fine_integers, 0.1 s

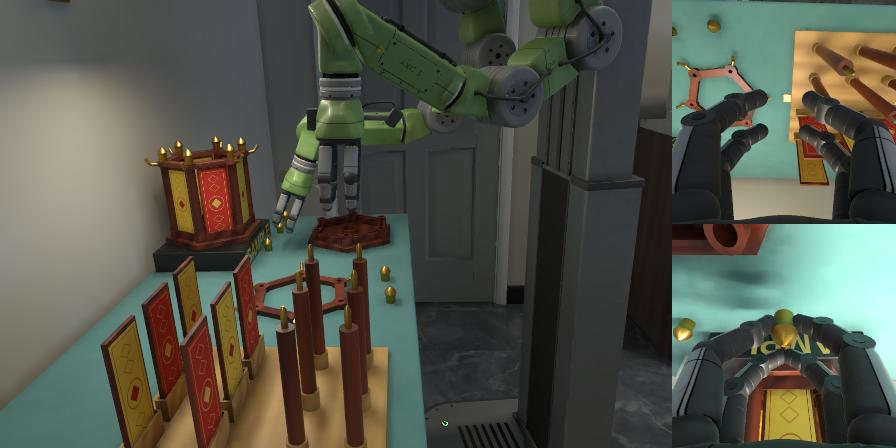R 548 -155 63, 39 -3 -92, 10 99 1, 11, tips 18 -13 146, 18 14 146, -18 5 145, -18 -5 145. L 409 314 249, 5 -1 -100, 13 99 -1, 30, tips 18 24 146, 18 -23 147, -18 -23 147, -18 23 147. Base. Camera 422 1071 455, 0 -95 -31, -100 2 -6
54813,-15459,6325,1395,27308,-193,1122,1846,-1332,14569,1842,1390,14575,-1842,487,14541,-1842,-487,14543,40858,31399,24881,2031,30792,-169,3040,1842,2352,14633,1842,-2288,14659,-1842,-2332,14662,-1842,2336,14662,0,0,0

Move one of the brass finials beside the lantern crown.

53353,-13494,6278,1746,27290,-393,0,1845,849,13479,1842,-1860,12726,-1842,-2460,12593,-1842,2460,12595,40873,31411,24869,2031,30791,-169,3080,1842,2361,14631,1842,-2324,14668,-1842,-2388,14696,-1842,2391,14696,0,-1,0
